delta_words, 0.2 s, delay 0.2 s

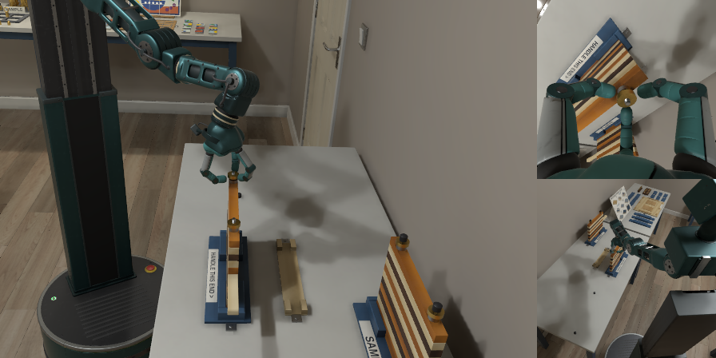R -46 636 1099, 23 97 10, 89 -25 38, 35, tips 0 -26 137, 22 13 136, -22 13 137. Base. Camera 864, 3 50 87, 100 -6 0

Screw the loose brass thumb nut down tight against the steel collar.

R left 2 away 4 ccw 51 open 1t500500500i500500500m500500500 B500500500
